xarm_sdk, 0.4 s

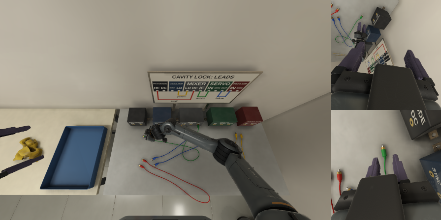R 409 130 73, 13 45 -88, 97 -26 1, 32. L 277 430 510, 54 -28 -79, 82 40 42, 94. Base. Head 0 64. Camera 222 0 872, 44 0 -90, 0 -100 0
right.set_servo_cartesian([408.9, 130.2, 72.6, 179.6, -27.8, 75.1])
right.set_gripper_position(286)
left.set_servo_cartesian([277.0, 430.4, 509.8, 152.2, 26.5, 102.8])
left.set_gripper_position(850)
base.move(0.0, 0.0, 0.0)
head.move(0.0, 64.1)

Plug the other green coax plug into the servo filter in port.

right.set_servo_cartesian([407.0, 142.1, 58.4, 179.7, -28.3, 77.0])
left.set_servo_cartesian([276.7, 430.0, 509.6, 152.2, 26.5, 102.7])
base.move(-0.1, 0.0, 0.0)
head.move(0.1, 64.1)
